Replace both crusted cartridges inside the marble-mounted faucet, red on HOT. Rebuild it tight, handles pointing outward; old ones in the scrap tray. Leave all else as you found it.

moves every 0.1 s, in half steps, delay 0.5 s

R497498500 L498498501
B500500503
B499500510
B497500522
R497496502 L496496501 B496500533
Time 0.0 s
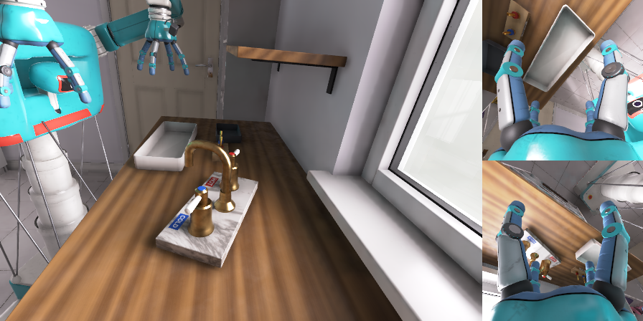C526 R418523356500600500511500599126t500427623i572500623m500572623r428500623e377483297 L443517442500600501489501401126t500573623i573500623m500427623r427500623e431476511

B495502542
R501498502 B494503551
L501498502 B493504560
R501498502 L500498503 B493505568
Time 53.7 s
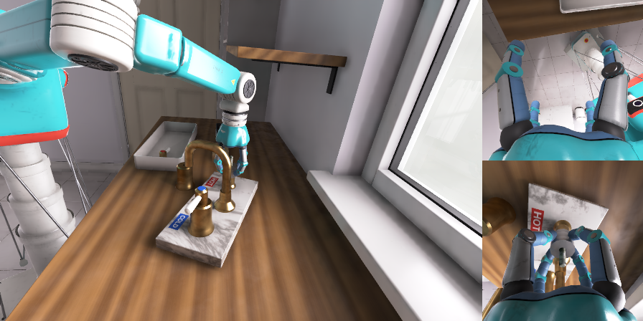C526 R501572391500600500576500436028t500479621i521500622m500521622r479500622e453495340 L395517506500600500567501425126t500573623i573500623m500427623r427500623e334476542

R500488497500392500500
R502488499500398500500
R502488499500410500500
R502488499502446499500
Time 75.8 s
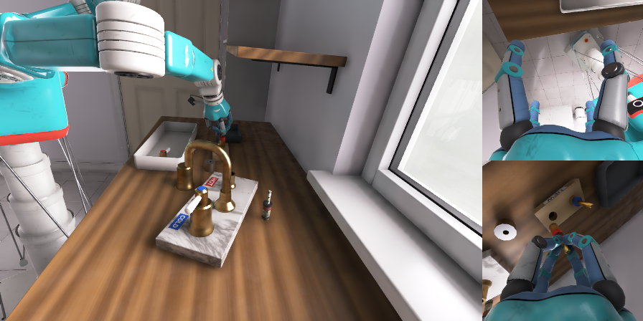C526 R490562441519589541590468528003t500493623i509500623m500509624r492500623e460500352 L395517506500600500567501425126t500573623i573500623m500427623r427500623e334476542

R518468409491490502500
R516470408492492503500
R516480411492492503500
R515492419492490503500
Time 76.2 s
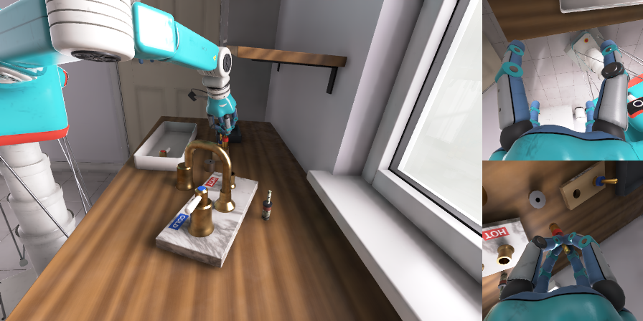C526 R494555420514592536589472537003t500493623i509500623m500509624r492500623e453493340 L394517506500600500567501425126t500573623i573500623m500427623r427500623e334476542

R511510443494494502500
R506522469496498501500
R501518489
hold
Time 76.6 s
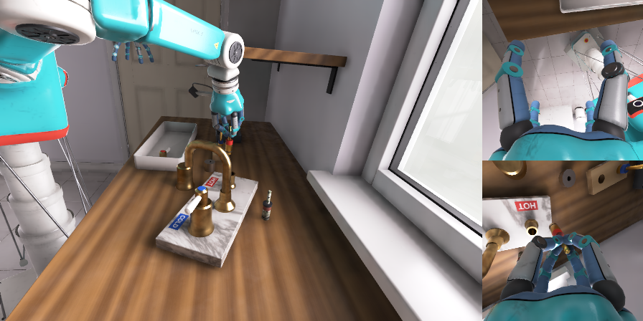C526 R498550400510594531587476544003t500493623i509500622m500509624r492500623e445488331 L394517506500600500567501425126t500573623i573500623m500427623r427500623e334476542

hold
hold
hold
R498510501504500499500
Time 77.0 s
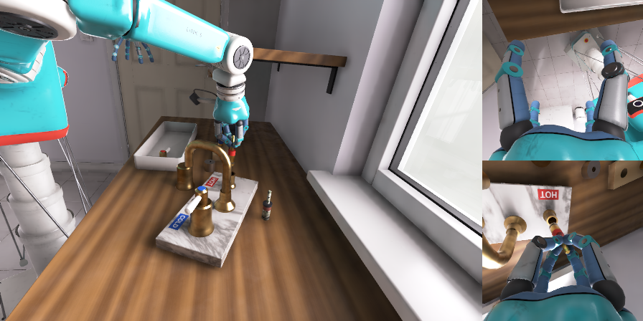C526 R500553390507596528585479548003t500493623i509500622m500509624r492500623e442487328 L394517506500600500567501425126t500573623i573500623m500427623r427500623e334476542

R498522501507498499500
R500524500
R500518500503500500500
R497514500
R499512498
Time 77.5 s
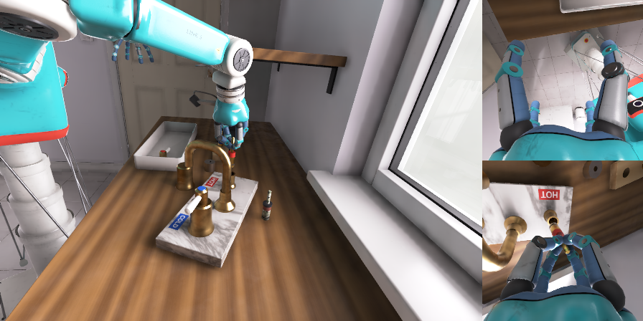C526 R500553390507596529585479548003t500493623i509500622m500509624r492500623e442487328 L394517506500600500567501425126t500573623i573500623m500427623r427500623e334476542

R499508498
hold
hold
hold
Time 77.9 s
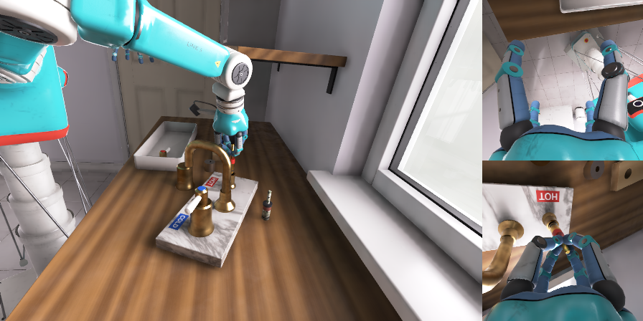C526 R500559390507595532585477548003t500493623i509500622m500509624r492500623e443488328 L395517506500600500567501425126t500573623i573500623m500427623r427500623e334476542

R499510498
R502526499
R502528499
R499520498t500507497i491499495m499488494r510499495
R499510498t500502499i497500498m500496498r503500498
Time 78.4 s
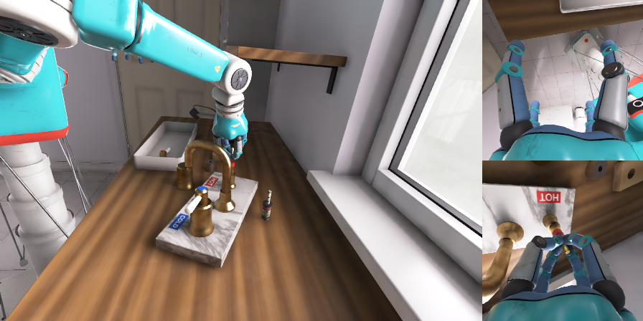C526 R500560390507595532585478548003t500493623i509500622m500509624r492500623e443488328 L394517506500600500567501425126t500573623i573500623m500427623r427500623e334476542

R499500498t500499500i501500500m500501500r499500500
Rt500498500i502500500m500502500r498500500
Rt500497500i503500500m500503500r497500500
Rt500496500i504500500m500504500r496500500
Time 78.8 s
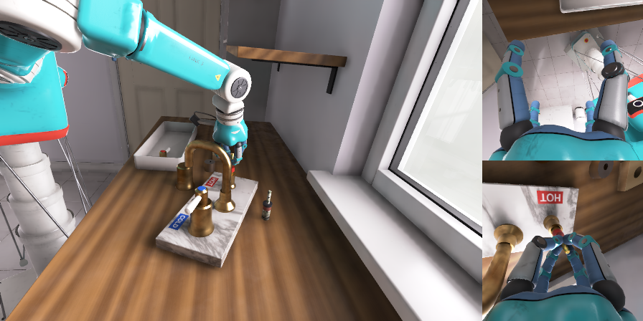C526 R501565390507595532585478548003t500493623i509500622m500509624r492500623e444490329 L395517506500600500567501425126t500573623i573500623m500427623r427500623e334476542

Rt500489499i511500500m500510499r490500499
Rt500491500i508500501r491500500
Rt500493500i506500500m500506499
Ri503500500m500503500
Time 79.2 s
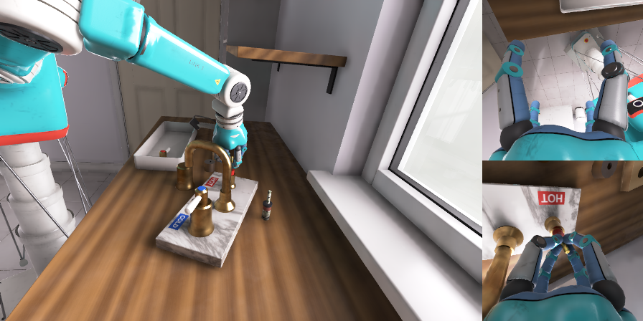C526 R500567390507595532585478548007t500491623i510500623m500511624r490500623e444490329 L394517506500600500567501425126t500573623i573500623m500427623r427500623e334476542

hold
hold
hold
R500480500t500494500i506500500m500506500r494500500
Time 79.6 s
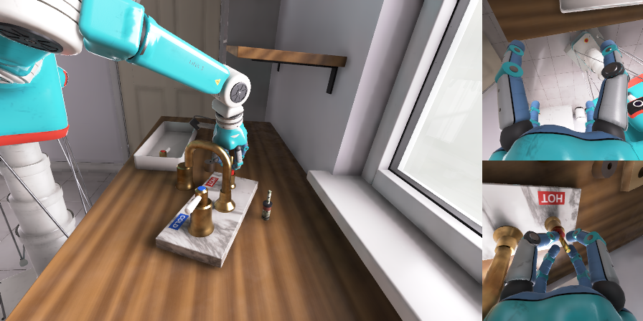C526 R500567390507595532585478548025t500481623i519500623m500519623r482500623e444490329 L394517506500600500567501425126t500573623i573500623m500427623r427500623e334476542

R500462500
R497448500
R499440498
R513436487496504501500
R527442473488506504500
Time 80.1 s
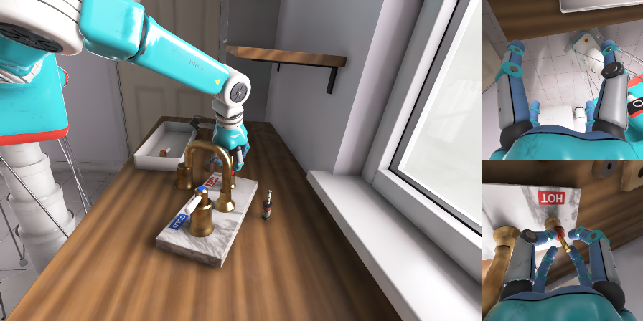C526 R500566390507595532585478548028t500479623i521500623m500521623r479500623e444490329 L394517506500600500567501425126t500573623i573500623m500427623r427500623e334476542

R546476456482510506500
R561512444478514507500
R565536441475514510500e543530545
R561544442476514509500e544530549
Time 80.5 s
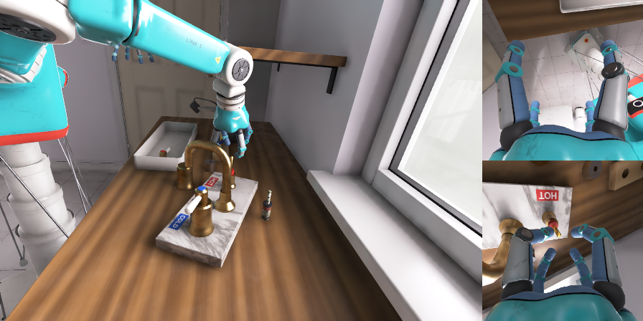C526 R501555390507595531585478548039t500474623i526500623m500526623r474500623e442488328 L394517506500600500567501425126t500573623i573500623m500427623r427500623e334476542

R554548449478512505500
R544552455481510505500
R529546472487506503500
R514536486
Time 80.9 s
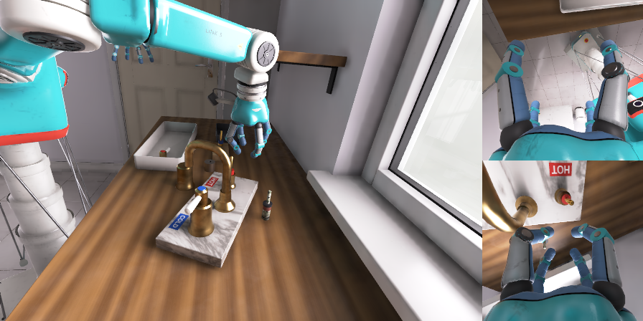C526 R512552379504598517590489543040t500473623i526500623m500526623r474500623e447490332 L394517506500600500567501425126t500573623i573500623m500427623r427500623e334476542

R503516495499502498500
hold
R499498498
hold
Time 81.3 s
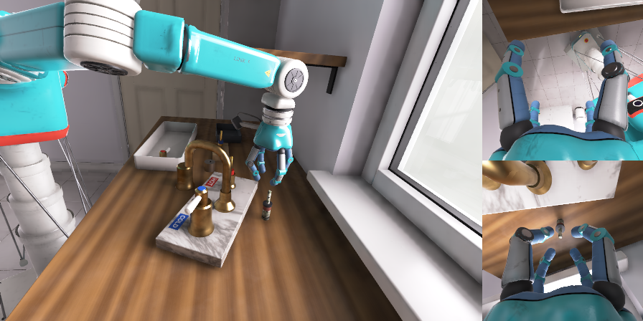C526 R523564369499600502593500536040t500473623i526500623m500526623r474500623e455498342 L394517506500600500567501425126t500573623i573500623m500427623r427500623e334476542

hold
hold
R498512501
R498528501
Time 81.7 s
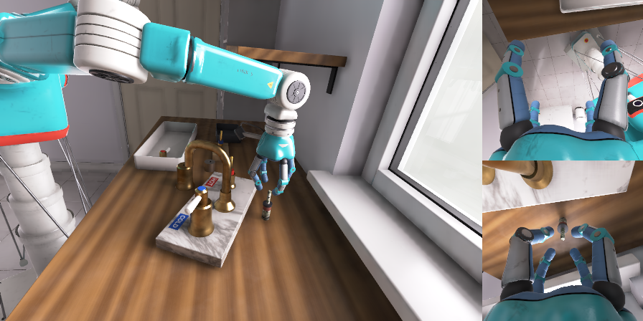C526 R525567368500600500594500535040t500473623i526500623m500526623r474500623e457500344 L394517506500600500567501425126t500573623i573500623m500427623r427500623e334476542

R497536500
R499536498
R499532498
R499528498t500505500i496500500m500496500r504500500
R499516498r505500500
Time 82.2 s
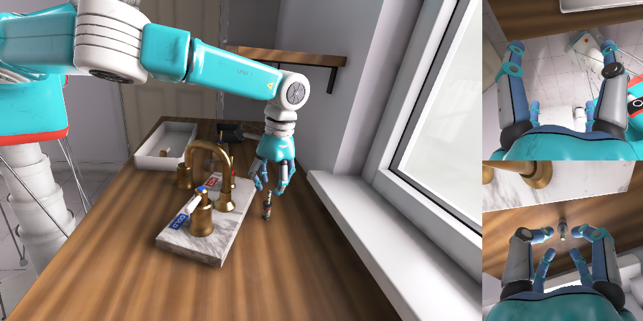C526 R525569368500600500594500535040t500473623i526500623m500526623r474500623e457501344 L394517506500600500567501425126t500573623i573500623m500427623r427500623e334476542

Rt500505500i496500500m500495500r505500500
R500498500t500505500i496500500m500495500r505500500
Rt500505500i496500500m500495500r505500500
Rt500505500i496500500m500495500r505500500
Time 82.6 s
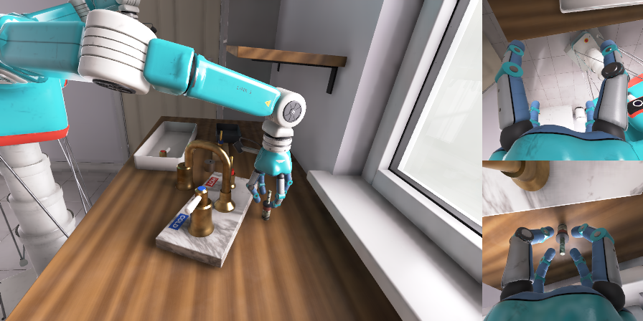C526 R524577368500600500594500535040t500473623i526500623m500526623r474500623e458505345 L394517506500600500567501425126t500573623i573500623m500427623r427500623e334476542

Rt500505500i495500500m500495500r505500500
Rt500505500i495500500m500495500r505500500
Rt500501500i495500500m500499500
Rt500500499i495500500m500500499r500500499
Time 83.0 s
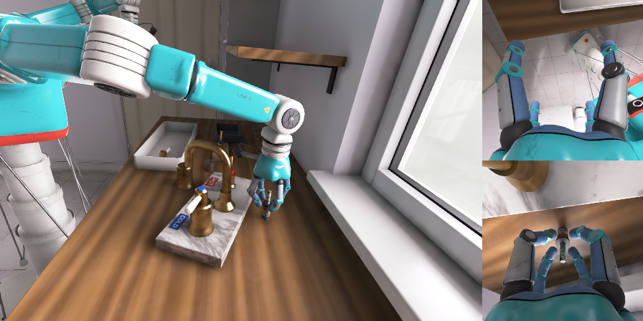C526 R524580368500600500594500535029t500479623i522500623m500522623r479500623e458506346 L394517506500600500567501425126t500573623i573500623m500427623r427500623e334476542

R497496500t500505498i496500498m500494497r506500497
R497482500t500509496i492500496m500488495r511500495
R499466498i492500495r512500495
R499456498
